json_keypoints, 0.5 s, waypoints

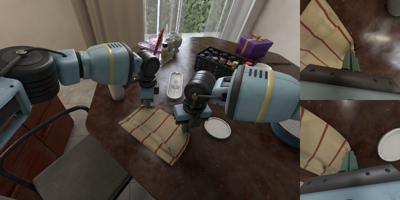R 531 -54 20, 1 1 -100, 36 -93 0, 2. L 623 113 18, -1 -1 -100, 98 20 -1, 2. Base. Head 12 45. Camera 214 17 470, 69 15 -71, 21 -98 0
{"right": {"points": [529.2, -55.0, 139.8, 526.8, -43.6, 19.9, 534.7, -64.1, 19.8]}, "left": {"points": [623.7, 114.3, 138.4, 633.4, 114.8, 18.3, 611.7, 110.4, 18.6]}, "base": [0.0, 0.0, 0.000], "head": [0.209, 0.784]}

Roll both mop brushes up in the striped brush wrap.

{"right": {"points": [503.2, -50.6, 185.3, 499.5, -35.4, 65.7, 517.7, -50.9, 65.5]}, "left": {"points": [606.5, 134.3, 183.6, 614.1, 121.8, 63.9, 590.7, 129.0, 64.2]}, "base": [0.1, 0.0, 0.000], "head": [0.207, 0.784]}
